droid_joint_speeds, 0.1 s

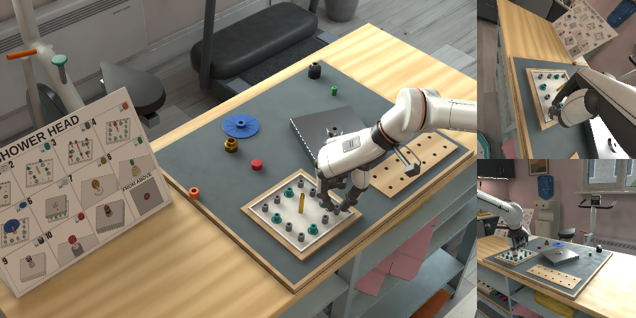R joints 0 -14 130 24 50 -81, 479 110 911, 0 -1 -100, 71 70 -1, 0, tips 22 51 176, 23 82 178, 9 64 89, -14 61 79, -31 60 72. Torso joints 373. Base. Camera -118 938 2008, 54 -48 -69, -67 -75 0

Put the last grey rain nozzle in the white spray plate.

[0.01, 0.02, 0.01, 0.04, -0.03, -0.03, 1.00, 0.000, 0.000, 0.000, 0.000, 0.000, 0.000, 0.000, 0.000, 0.000, 0.000, 0.000, 0.000, 0.000, 0.000, 0.000, 0.001, 0.000, 0.000, 0.00]
